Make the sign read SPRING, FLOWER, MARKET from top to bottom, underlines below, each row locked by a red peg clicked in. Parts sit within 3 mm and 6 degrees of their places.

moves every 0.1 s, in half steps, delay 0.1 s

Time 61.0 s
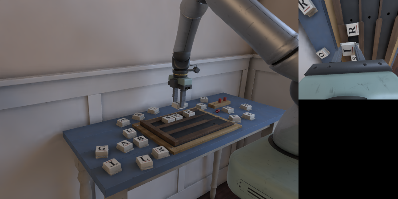C518 R537584492500600500553500415039e540471418

R600516542500492500500
R583520535500494498500
R553526522
R525532510
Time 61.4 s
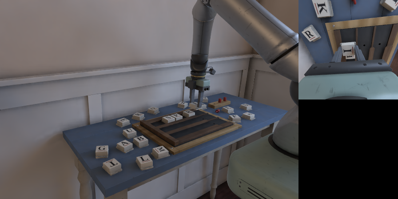C518 R558588500500600500557500418039e548472429

R508532503
R500528502
R500520500
R500512500
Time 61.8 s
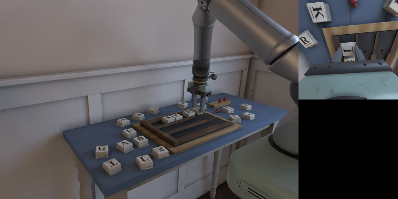C518 R559594501500600500557500418039e548475434

R500506500
hold
hold
R487502492
R473502481
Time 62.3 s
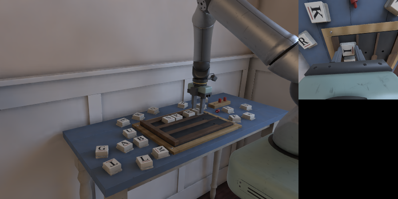C518 R560595501500600500557500418039e548476435

R457502470
R451502465
R455502468
R466502476500500500515
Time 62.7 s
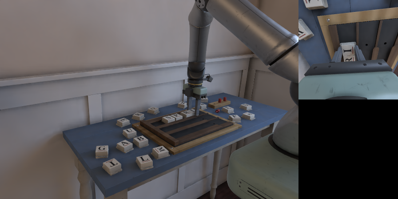C518 R552595496500600500557500418039e545475430

R482502487
hold
hold
R498500500
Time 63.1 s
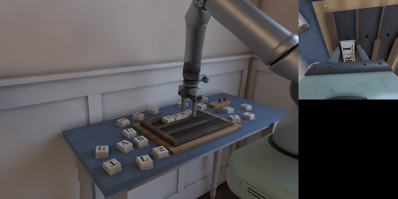C518 R547595492500600500557500418054e543474427

hold
hold
hold
R500486500
